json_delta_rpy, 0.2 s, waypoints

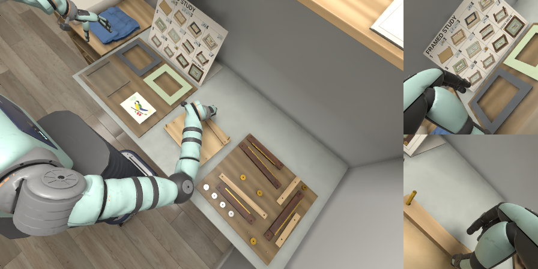R 564 -247 54, 0 0 -100, 98 -21 0, 23, tips 12 15 105, 13 64 106, 6 37 62. L 447 285 245, 0 -1 -100, -99 17 0, 81, tips 13 10 103, 18 -89 104, 3 -89 105. Base. Camera 200 -437 871, 32 17 -93, 66 -75 8

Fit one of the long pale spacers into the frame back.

{"right": {"position": {"x": -0.5, "y": -0.4, "z": -11.9}, "thumb": {"thumb_x": 0.1, "thumb_y": -0.5, "thumb_z": 0.0}, "index": {"index_x": 0.0, "index_y": 0.2, "index_z": 0.0}, "middle": {"middle_x": 0.0, "middle_y": 0.0, "middle_z": 0.1}}, "left": {"position": {"x": -0.2, "y": -0.2, "z": 0.1}, "rotation": {"roll": 0.0, "pitch": 0.1, "yaw": 0.0}}, "base": {"forward": 0.2, "left": -0.1, "turn_left": 0.0}}
